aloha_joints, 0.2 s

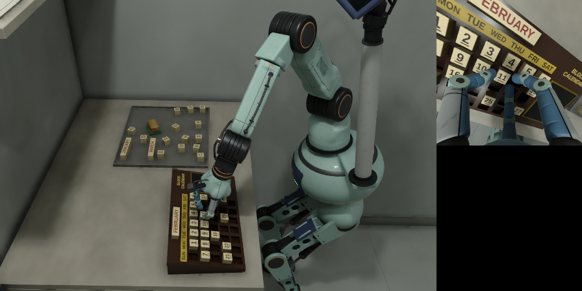R joints -43 24 108 -38 35 163, 399 310 63, 30 -4 -95, -2 -100 4, 26, tips 0 -34 146, 12 7 147, -13 7 147. Torso joints 198. Base. Camera 443 1186 960, -7 -80 -60, -100 7 2
[-0.749, 0.421, 1.878, -0.656, 0.607, 2.844, 0.18, 0.000, -0.034, 0.146, 0.012, 0.007, 0.147, -0.013, 0.007, 0.147, 0.198, 0.000, 0.000, 0.000]

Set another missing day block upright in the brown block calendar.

[-0.751, 0.427, 1.871, -0.657, 0.610, 2.845, 0.21, 0.000, -0.042, 0.148, 0.012, 0.007, 0.147, -0.013, 0.007, 0.147, 0.198, 0.000, 0.000, 0.000]
